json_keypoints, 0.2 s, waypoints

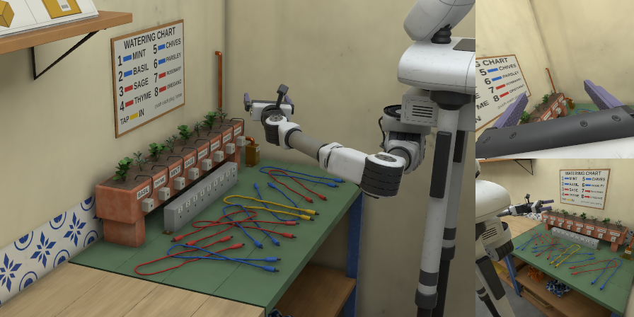R 657 12 400, 50 -86 14, -86 -51 -8, 110. Base. Camera -127 1947 928, 39 -86 -33, -91 -41 1
{"arm": {"points": [597.3, 115.2, 383.5, 712.5, 45.3, 405.3, 600.9, -20.7, 395.5]}, "base": [0.0, 0.0, 0.000]}

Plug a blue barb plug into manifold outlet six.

{"arm": {"points": [602.9, 126.9, 368.0, 731.0, 80.1, 362.7, 640.2, 5.7, 418.4]}, "base": [-0.2, 0.3, 0.000]}
